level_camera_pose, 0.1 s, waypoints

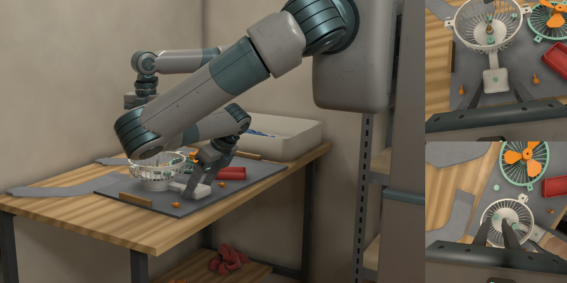R -198 443 1654, 1 100 0, 94 -1 -34, 33. L -45 536 1530, -40 86 30, 60 0 80, 72. Base. Camera 569, 0 25 97, 100 0 0
R450611663501600500594499466033 L489634632460586530560500580072 B500500500

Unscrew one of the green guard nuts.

R450614663500600500586500450033 L489634633460587530560500580061 B499499500
